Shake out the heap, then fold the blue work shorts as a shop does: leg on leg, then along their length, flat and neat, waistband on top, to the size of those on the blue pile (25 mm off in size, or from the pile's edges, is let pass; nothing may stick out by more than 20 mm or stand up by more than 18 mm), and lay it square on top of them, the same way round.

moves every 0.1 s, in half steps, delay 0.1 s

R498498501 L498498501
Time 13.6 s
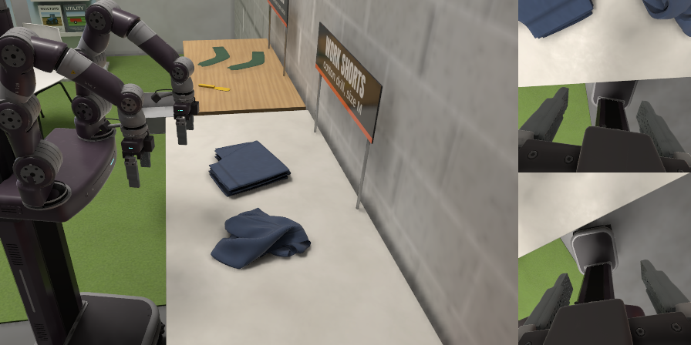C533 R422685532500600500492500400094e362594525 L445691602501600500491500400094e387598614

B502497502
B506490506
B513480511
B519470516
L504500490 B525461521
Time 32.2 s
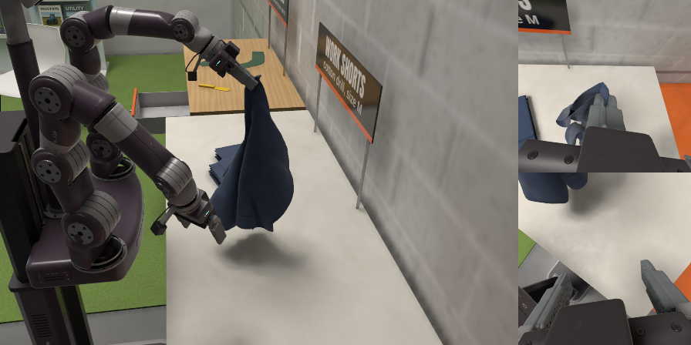C533 R472689478521591535585500447094e407594467 L501621550577563497497500400004e388593560

L497480499
R500500500500498500500 L498492501501500497500
hold
hold
hold
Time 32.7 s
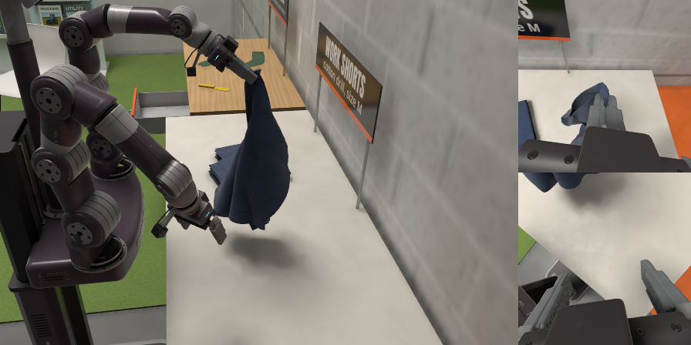C533 R472690478521591537586500449094e407594467 L501618550579561497496501400004e388593560

hold
R498498501
R496498500
hold
hold
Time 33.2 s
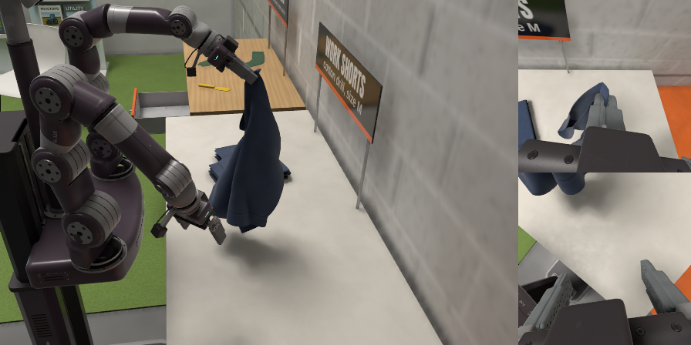C533 R472690478521591536586500449094e407594467 L501618550579561497496501400004e388593560

hold
hold
hold
hold
L498498501
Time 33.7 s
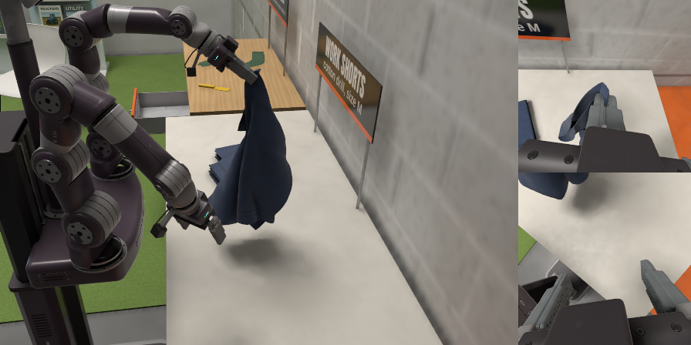C533 R472690478521591536586500449094e407594467 L501618550579561497496501400004e388593560

hold
hold
hold
hold
hold
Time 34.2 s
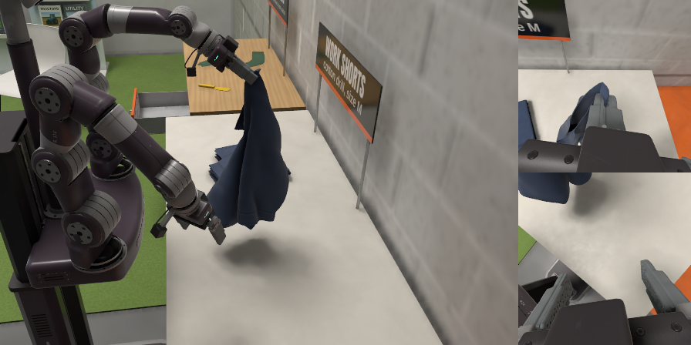C533 R472690478521591536586500449094e407594467 L501618550579561497496501400004e388593560

hold
hold
hold
hold
hold
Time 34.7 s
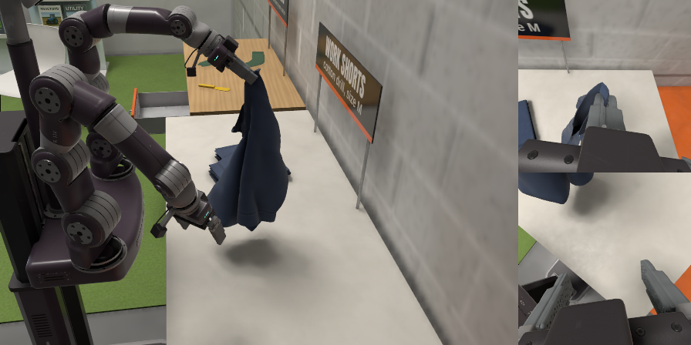C533 R472690478521591536586500449094e407594467 L501618550579561497496501400004e388593560

hold
hold
hold
hold
hold
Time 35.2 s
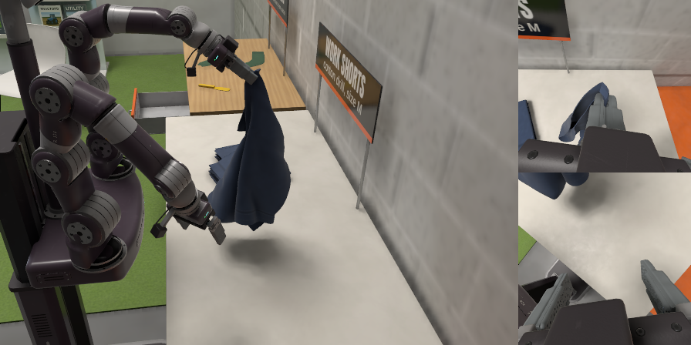C533 R472690478521591536586500449094e407594467 L501618550579561497496501400004e388593560

hold
hold
hold
hold
hold
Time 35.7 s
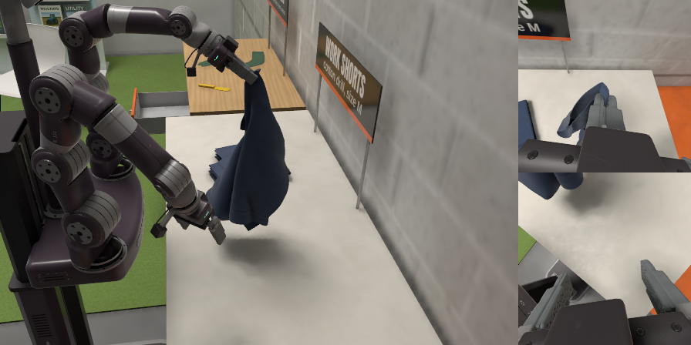C533 R472690478521591536586500449094e407594467 L501618550579561497496501400004e388593560

hold
hold
hold
hold
hold
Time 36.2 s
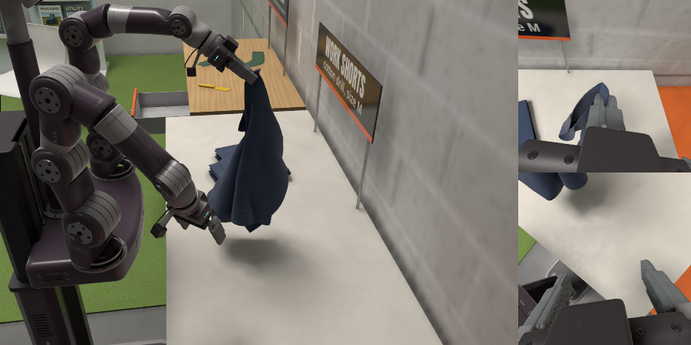C533 R472690478521591536586500449094e407594467 L501618550579561497496501400004e388593560

hold
hold
hold
hold
hold
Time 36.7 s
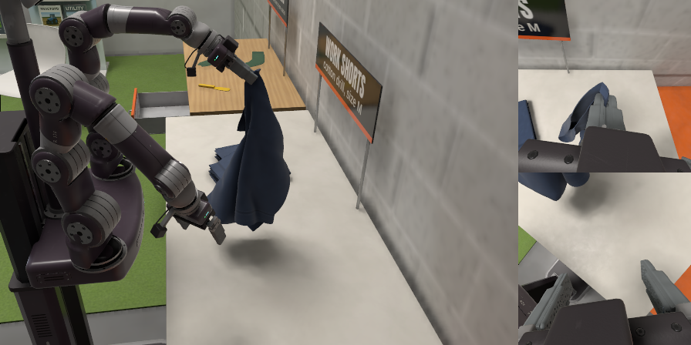C533 R472690478521591536586500449094e407594467 L501618550579561497496501400004e388593560

hold
hold
hold
hold
hold
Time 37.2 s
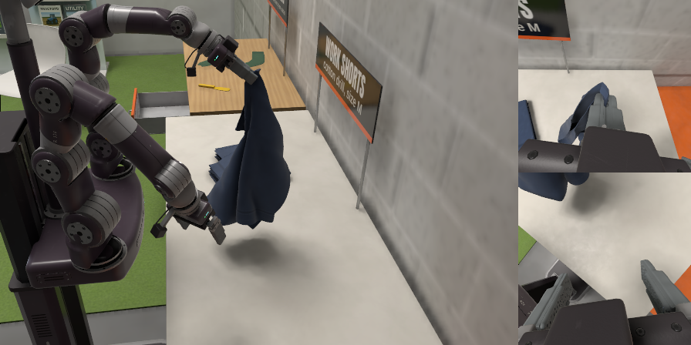C533 R472690478521591536586500449094e407594467 L501618550579561497496501400004e388593560

hold
hold
hold
hold
hold
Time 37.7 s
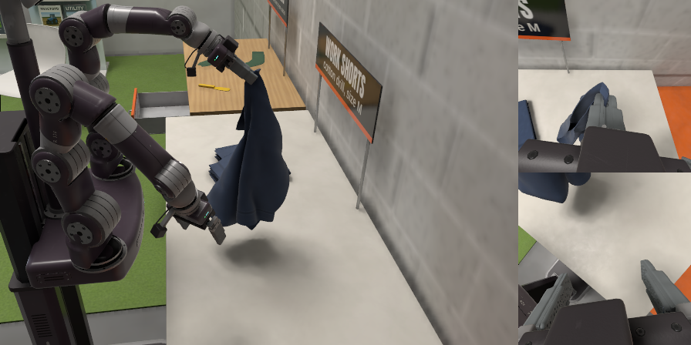C533 R472690478521591536586500449094e407594467 L501618550579561497496501400004e388593560

hold
hold
hold
hold
hold
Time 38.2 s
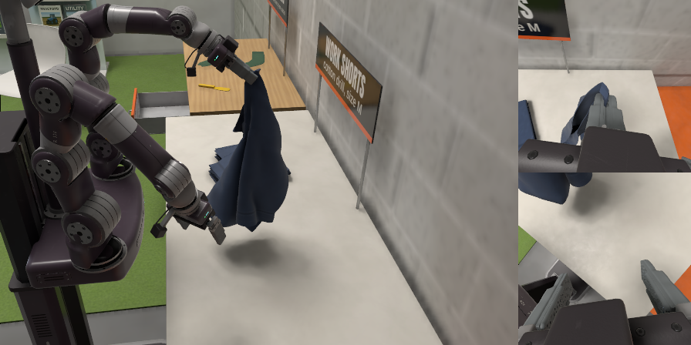C533 R472690478521591536586500449094e407594467 L501618550579561497496501400004e388593560

hold
hold
hold
hold
hold
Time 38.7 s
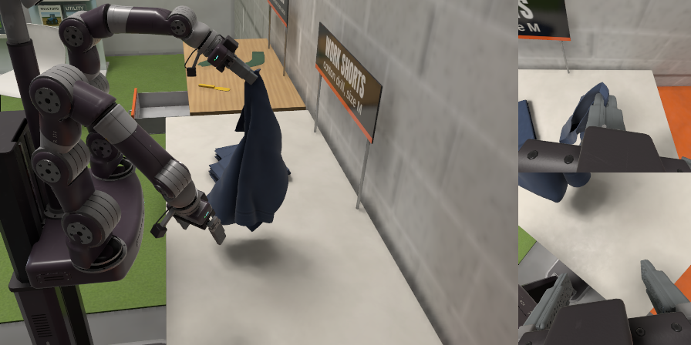C533 R472690478521591536586500449094e407594467 L501618550579561497496501400004e388593560

hold
hold
hold
hold
hold
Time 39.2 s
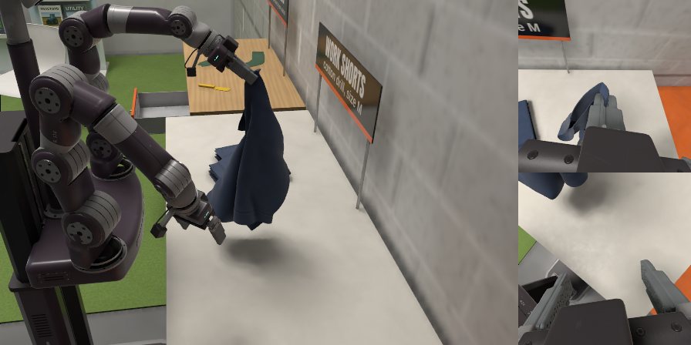C533 R472690478521591536586500449094e407594467 L501618550579561497496501400004e388593560

hold
hold
hold
hold
hold
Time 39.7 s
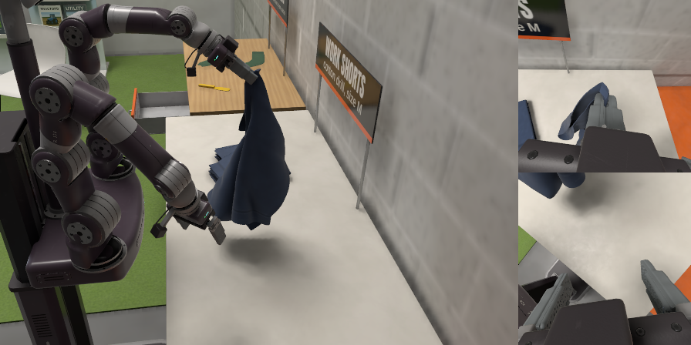C533 R472690478521591536586500449094e407594467 L501618550579561497496501400004e388593560

hold
hold
hold
hold
hold
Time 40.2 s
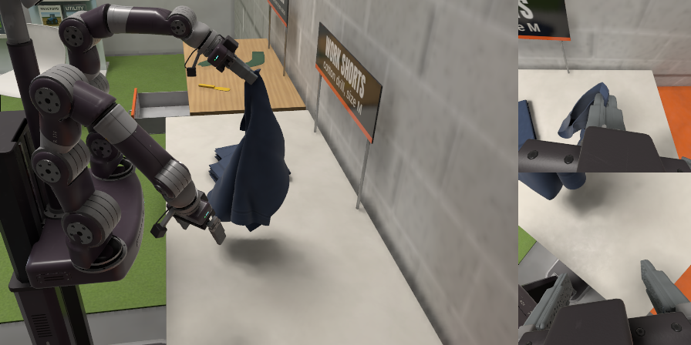C533 R472690478521591536586500449094e407594467 L501618550579561497496501400004e388593560

hold
hold
hold
hold
hold
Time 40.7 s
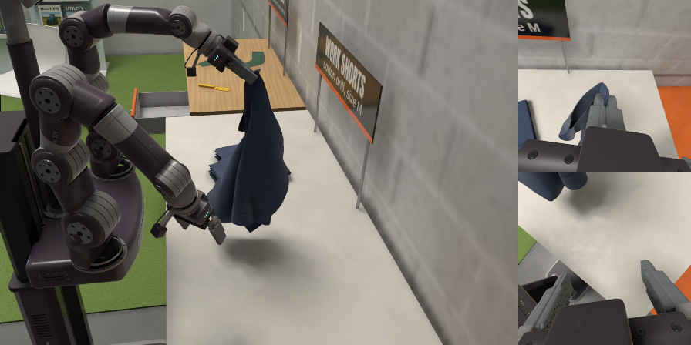C533 R472690478521591536586500449094e407594467 L501618550579561497496501400004e388593560

hold
hold
hold
hold
hold
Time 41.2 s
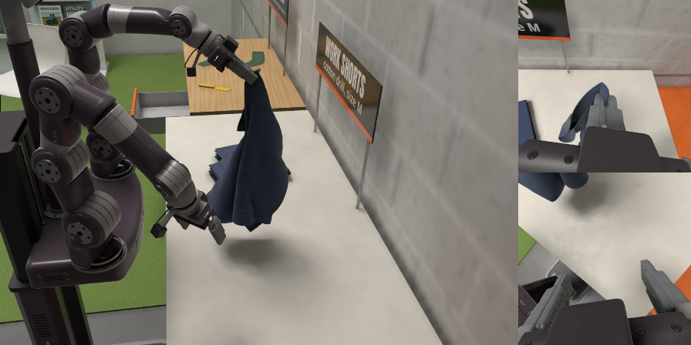C533 R472690478521591536586500449094e407594467 L501618550579561497496501400004e388593560

hold
hold
hold
hold
hold
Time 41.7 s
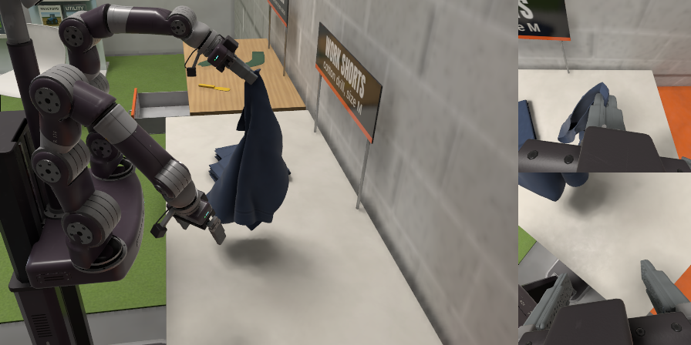C533 R472690478521591536586500449094e407594467 L501618550579561497496501400004e388593560

hold
hold
hold
hold
hold
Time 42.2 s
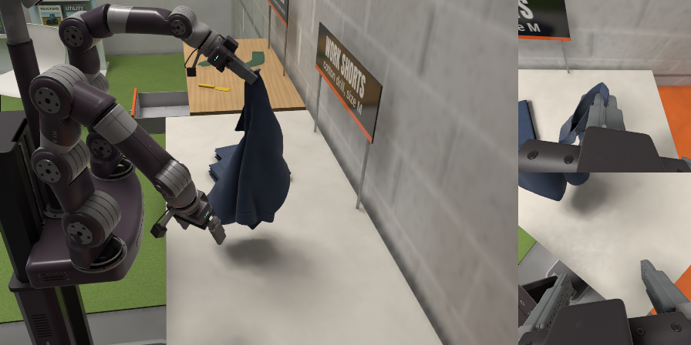C533 R472690478521591536586500449094e407594467 L501618550579561497496501400004e388593560

hold
hold
hold
hold
hold
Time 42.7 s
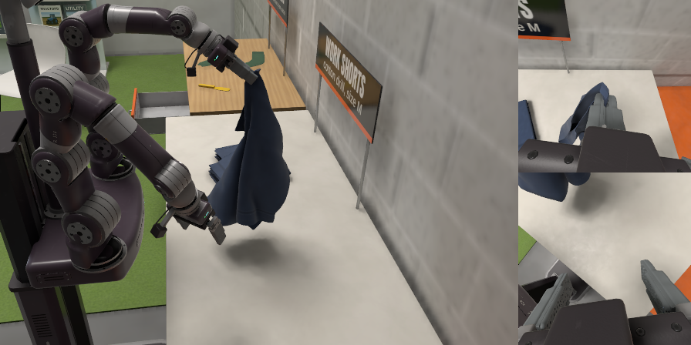C533 R472690478521591536586500449094e407594467 L501618550579561497496501400004e388593560

hold
hold
hold
hold
hold
